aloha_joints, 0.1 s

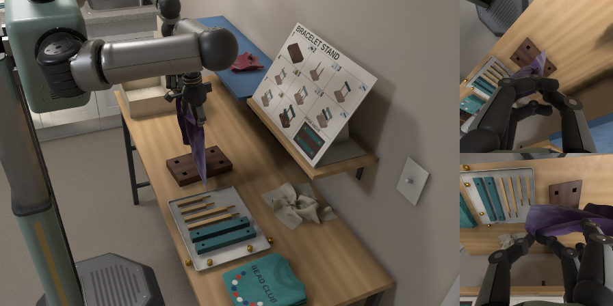R joints 102 26 -105 121 -77 -3 93, 444 -95 329, 11 -2 -99, -2 100 -2, 1, tips 0 -12 145, 23 77 145, 0 6 145, -23 77 145. L joints 104 31 -109 121 -71 2 45, 444 103 331, 5 -5 -100, 70 72 0, 1, tips 0 9 144, 23 18 115, 0 -9 146, -23 18 115. Torso joints 933. Base. Camera 52 -1204 1113, 33 72 -61, 92 -39 3
[1.822, 0.537, -1.898, 2.110, -1.238, 0.027, 0.780, 0.01, 0.000, 0.009, 0.144, 0.023, 0.018, 0.115, 0.000, -0.009, 0.146, -0.023, 0.018, 0.115, 1.773, 0.462, -1.841, 2.114, -1.349, -0.054, 1.615, 0.01, 0.000, -0.012, 0.145, 0.023, 0.077, 0.145, 0.000, 0.006, 0.145, -0.023, 0.077, 0.145, 0.933, 0.000, 0.000, 0.000]

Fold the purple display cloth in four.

[1.822, 0.537, -1.898, 2.110, -1.238, 0.027, 0.780, 0.00, 0.000, 0.006, 0.143, 0.023, 0.019, 0.115, 0.000, -0.003, 0.143, -0.023, 0.019, 0.115, 1.773, 0.462, -1.841, 2.114, -1.349, -0.054, 1.615, 0.00, 0.000, -0.005, 0.141, 0.023, 0.077, 0.145, 0.000, -0.003, 0.141, -0.023, 0.077, 0.145, 0.933, 0.000, 0.000, 0.000]
